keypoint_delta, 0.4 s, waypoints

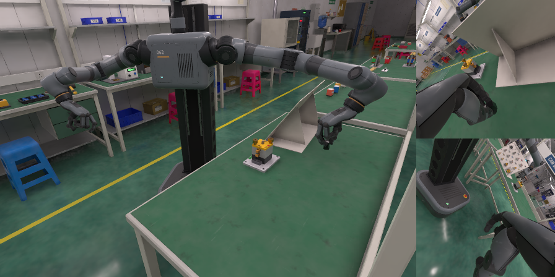R -580 402 911, -17 96 -21, 98 15 -10, 36, tips 17 10 114, 27 82 115, 6 44 74, -13 40 67. L 420 411 743, 3 100 -4, 100 -3 -3, 6, tips 16 -34 124, 24 -57 125, 6 -57 124, -13 -41 58. Base. Camera 1163, -2 46 89, 100 5 0

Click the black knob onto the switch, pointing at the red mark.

R499500502505501499496499499t500500500i500500500m500500500r500500500 L427455503504497490518498479t504477491i499513495m500509495r500500499 B500500500
